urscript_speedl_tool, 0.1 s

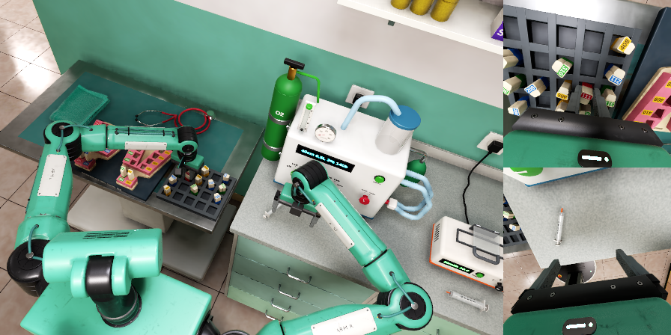R 236 992 542, 0 100 0, 93 0 -37, 110. L -112 1203 810, -1 100 -1, -92 0 39, 23. Camera 1248, 9 81 58, 99 -11 0

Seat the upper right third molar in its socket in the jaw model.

speedl(in_tool([0.000, 0.000, 0.000, 0.00, 0.00, 0.00]), a=5) # right
rq_move(0) # right
speedl(in_tool([-0.004, 0.021, -0.117, 0.00, 0.00, -0.18]), a=5) # left
rq_move(214) # left
